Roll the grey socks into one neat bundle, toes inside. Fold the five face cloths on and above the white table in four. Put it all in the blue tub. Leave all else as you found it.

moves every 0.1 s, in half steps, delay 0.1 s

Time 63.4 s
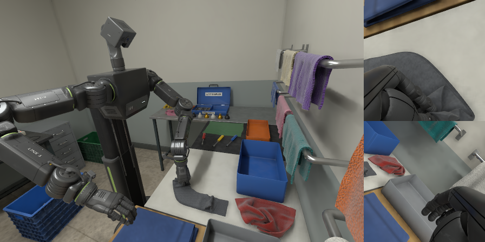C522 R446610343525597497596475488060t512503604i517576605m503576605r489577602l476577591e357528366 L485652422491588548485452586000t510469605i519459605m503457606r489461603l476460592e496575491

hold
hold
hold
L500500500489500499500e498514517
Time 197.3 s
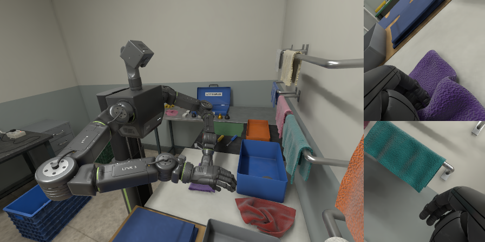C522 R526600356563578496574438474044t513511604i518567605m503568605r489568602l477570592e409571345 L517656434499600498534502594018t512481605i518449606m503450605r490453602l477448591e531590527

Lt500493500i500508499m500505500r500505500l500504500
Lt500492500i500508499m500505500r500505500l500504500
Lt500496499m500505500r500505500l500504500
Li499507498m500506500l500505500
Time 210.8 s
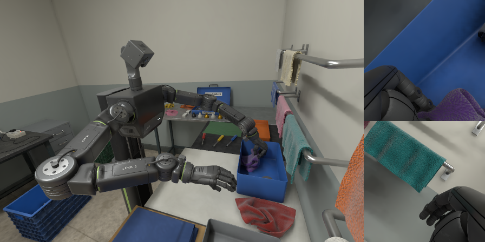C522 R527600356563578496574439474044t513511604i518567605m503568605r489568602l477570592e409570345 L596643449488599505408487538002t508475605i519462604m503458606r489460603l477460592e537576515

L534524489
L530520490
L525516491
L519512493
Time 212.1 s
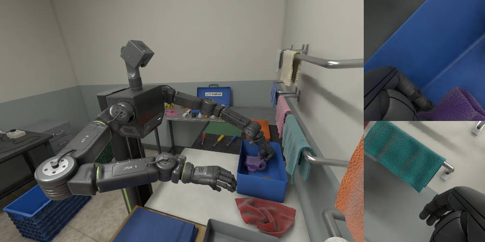C522 R527600355563578496574439474044t513511604i518567605m503568605r489568602l477570592e409570345 L603648446490599505408489538002t508475605i519462604m503458606r489460603l477460592e534580503

L469458517503500512500
L467458517505500511500
L467456515506498513500
L467456515506500513500
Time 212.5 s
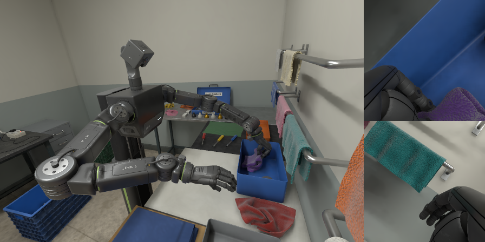C522 R526600356563578496574438474044t513511604i518567605m503568605r489568602l477570592e409570345 L599641448484599507409483538002t508475605i519462604m503458606r489460603l477460592e536576509

L467456515506500515500
L465456516507500517500
L465456516507500517500
L467458515507500517500
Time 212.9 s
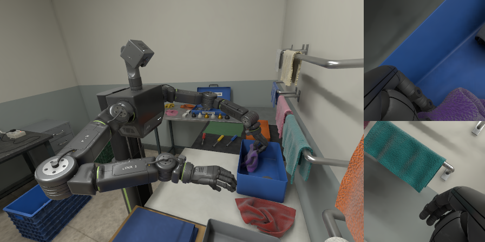C522 R527600356563578496574439474044t513511604i518567605m503568605r489568602l477570592e409570345 L593634450477597510411474537002t508475605i519463604m503458606r489460603l477460592e538572513

L465460516507500519500
L467460515507500519500
L471464514507500517500e505474503
L476472511506500515500e502474499
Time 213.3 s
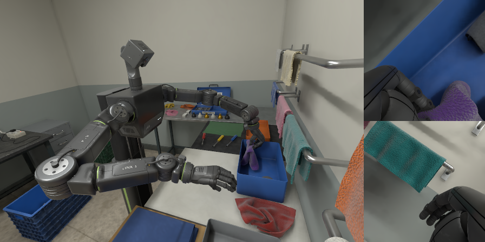C522 R527600356563578496574439474044t513511604i518567605m503568605r489568602l477570592e409570345 L588628452468594514413465536002t508475605i519463604m503458606r489460603l477460592e538569516

L484482509
hold
hold
hold
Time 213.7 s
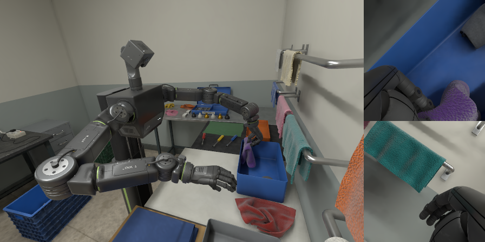C522 R526600356563578496574438474044t513511604i518567605m503568605r489568602l477570592e409570345 L585625453463592516415460535002t508475605i519463604m503459606r489460603l477460592e539565516

hold
hold
hold
hold
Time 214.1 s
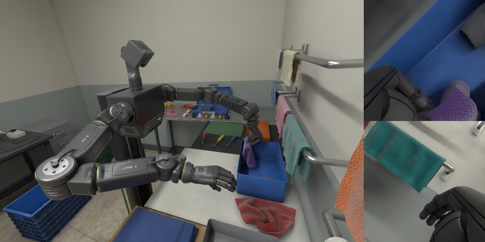C522 R527600356563578496574439474044t513511604i518567605m503568605r489568602l477570592e409570345 L585625453463591516415459535002t508475605i519463604m503459606r489460603l477460592e539565516

hold
hold
L495502503
L489508505
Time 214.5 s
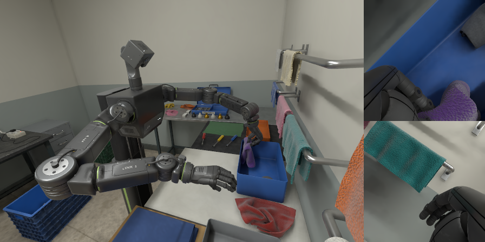C522 R527600356563578496574439474044t513511604i518567605m503568605r489568602l477570592e409570345 L585625453463591516415459535002t508475605i519463604m503459606r489460603l477460592e539565516

L486516508
L486522508
L493528506
L504530501
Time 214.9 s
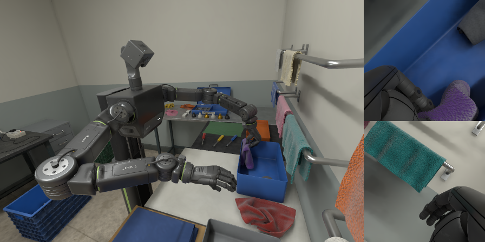C522 R526600356563578496574438474044t513511604i518567605m503568605r489568602l477570592e409570345 L584628454463591516415460535002t508475605i519463604m503459606r489460603l477460592e539566518

L515528496
L523520492499500498500
L530512488497500497500
L534508487
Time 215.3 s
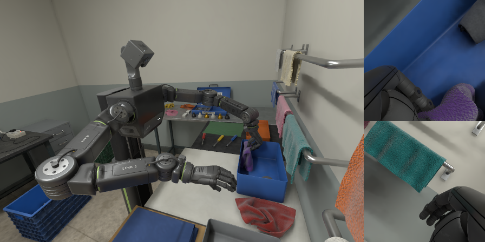C522 R527600356563578496574439474044t513511604i518567605m503568605r489568602l477570592e409570345 L586632453463591516415460535002t508475605i519463604m503459606r489460603l477460592e538569515

L536506486498500494500
L536506486498500494500
L536508486498500492500
L534512487495500491500
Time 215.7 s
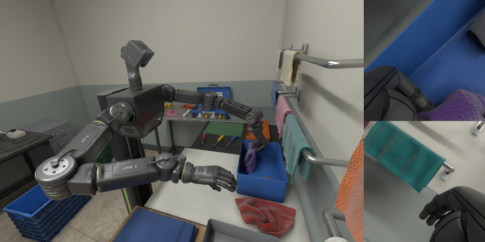C522 R527600356563578496574439474044t513511604i518567605m503568605r489568602l477570592e409570345 L592634450465592515415462535002t508475605i519463604m503458606r489460603l477460592e538570508

L532514489495500491500
L530518490495500489500
L530520490497500488500
L528522490496500486500
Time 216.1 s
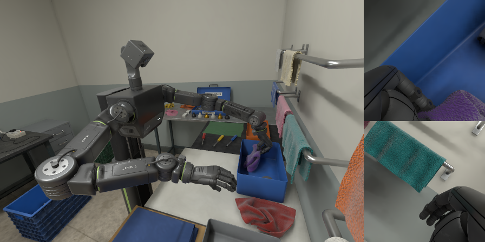C522 R527600356563578496574439474044t513511604i518567605m503568605r489568602l477570592e409570345 L598636448469594512413467536002t508475605i519462604m503458606r489460603l477460592e536572501

L527524491494500485500
L523526494494500485500
L519530495493498483500
L515532496493498483500
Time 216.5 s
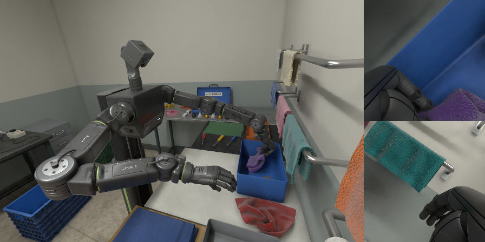C522 R526600355563578496574439474044t513511604i518567605m503568605r489568602l477570592e409570345 L603641446477597510411475537002t508475605i519462604m503458606r489460603l477460592e534574495

L512532497493500481500
L508530498493500481500
L502526501494500485500t506476492
L499520502494500487500
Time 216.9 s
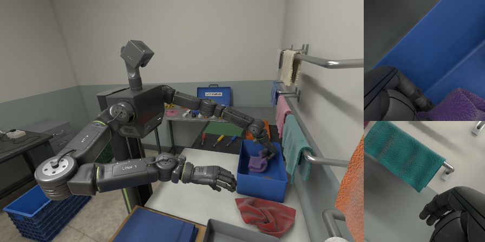C522 R526600355563578496574439474044t513511604i518567605m503568605r489568602l477570592e409570345 L606646445486599506409485538002t508475605i519462604m503458606r489460603l477460592e533578494

L497512503
hold
L497502503498500499500
hold
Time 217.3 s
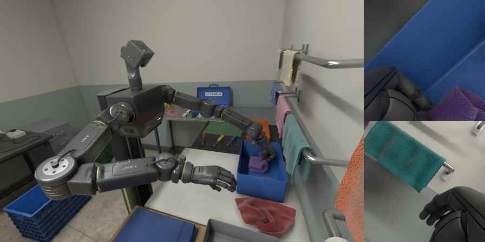C522 R526600356563578496574438474044t513511604i518567605m503568605r489568602l477570592e409570345 L606648444490599505408489538001t508474605i519462604m503458607r489460603l477460592e533580497

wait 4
L497498505
hold
hold
hold
L494500500499500496500
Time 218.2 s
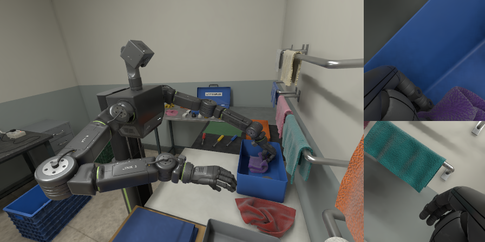C522 R526600356563578496574439474044t513511604i518567605m503568605r489568602l477570592e409570345 L606649445490599504408489538001t508474605i519462604m503458607r489460603l477460592e533580497

L493502496498500494500
L492504494498500492500
L492504492496500493500
L492502494496500493500
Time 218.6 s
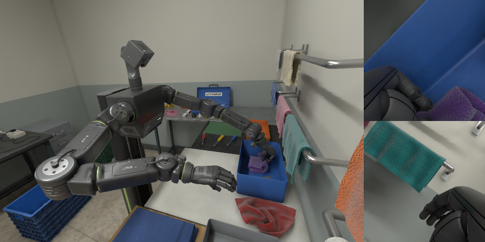C522 R526600356563578496574438474044t513511604i518567605m503568605r489568602l477570592e409570345 L606649444493600503408492538001t508474605i519462604m503458607r489460603l477460592e533580499

hold
hold
hold
hold
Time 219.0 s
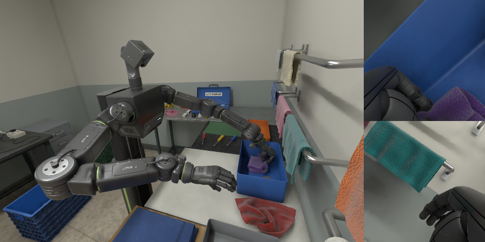C522 R526600356563578496574438474044t513511604i518567605m503568605r489568602l477570592e409570345 L605650443496600502408495538001t508474605i519462604m503458607r489460603l477460592e534580500

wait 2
L497498503t506477492
L495498503499500498500t506484495i498502499m500501498r500496500l498495501
L495498503499500496500t505499499i499488502m500489499r500488501l498484501e503494505
Lt505509500i500479502m500482499r499477501l499479500
L497498503497500497500t505511500i499477500m500485499r501483500
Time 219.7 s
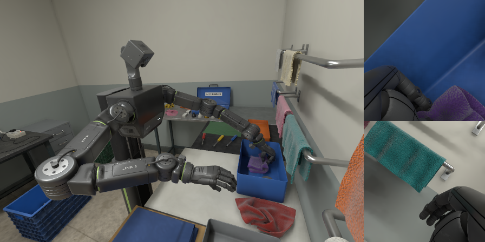C522 R526600356563578496574438474044t513511604i518567605m503568605r489568602l477570592e409570345 L605650443497600502408496538007t509474604i518457606m503451606r489453603l475451593e534580501

L495498503497500497500t503511500i499481498m500488499r501492498
L497498505497500495500t500505499i499491498m500495499r501496498l502494499
L497496505498500494500t500501500i500498500m500498500l501496500
L497496503498500494500
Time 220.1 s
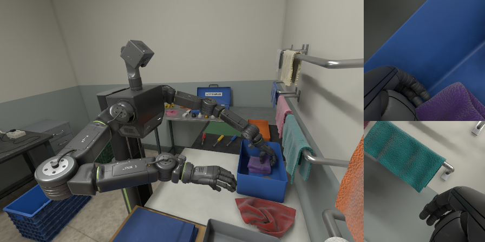C522 R527600356563578496574439474044t513511604i518567605m503568605r489568602l477570592e409570345 L605650443499600501408499538035t513484604i518436605m503437605r489439602l476437592e534579503

L497494503497500495500
L497492503496500493500i500501500
L499490502496500493500
L499488502496500493500
